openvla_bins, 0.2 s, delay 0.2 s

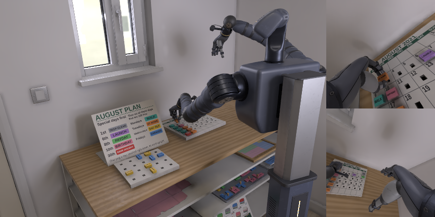R 347 -340 1549, 6 94 34, -29 -31 91, 96, tips 15 -12 123, 21 106 124, 4 106 125, -13 107 122, -28 104 102. L 101 77 1759, 2 92 39, 58 31 -75, 17, tips 15 -30 124, 24 -62 125, 6 -62 125, -10 -43 56, -22 -42 51. Base. Camera 745, -6 -94 -34

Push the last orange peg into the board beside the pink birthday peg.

128 128 128 128 128 128 255 128 128 128 128 128 128 128 128 128 128 128 128 128 128 128 128 133 130 128 128 128 6 127 127 127 128 128 128 128 127 128 128 128 128 128 128 128 128 128 128
